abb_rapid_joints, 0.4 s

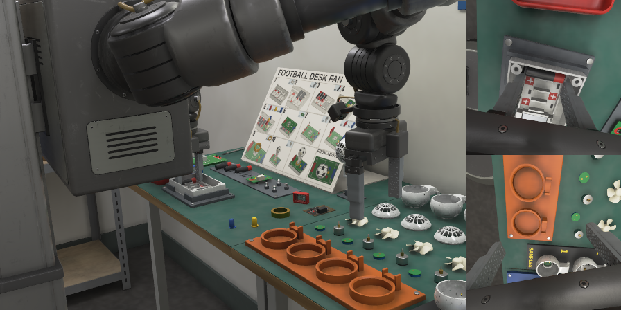R joints 110 36 -114 131 -71 4 -109, 409 -241 150, 0 0 -100, 93 37 0, 110. L joints 96 69 -122 126 -67 -14 57, 350 429 33, 0 1 -100, 100 6 0, 49. Torso joints 727. Base. Camera -164 -937 469, 41 87 -25, 90 -44 -6
T_ROB_R: MoveAbsJ [110.0,36.1,-114.0,131.4,-70.7,4.4,-108.9], vmax, fine, tool0;
T_ROB_R: g_MoveTo 110.0;
T_ROB_L: MoveAbsJ [95.6,69.2,-121.6,125.7,-67.3,-13.5,56.8], vmax, fine, tool0;
T_ROB_L: g_MoveTo 48.8;
Set_torso [726.9];
Set_base [0.0,0.0,0.0];

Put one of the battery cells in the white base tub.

T_ROB_R: MoveAbsJ [110.1,36.1,-114.0,131.5,-70.7,4.5,-108.8], vmax, fine, tool0;
T_ROB_L: MoveAbsJ [95.6,69.3,-121.4,125.7,-67.4,-13.4,56.8], vmax, fine, tool0;
T_ROB_L: g_MoveTo 63.8;
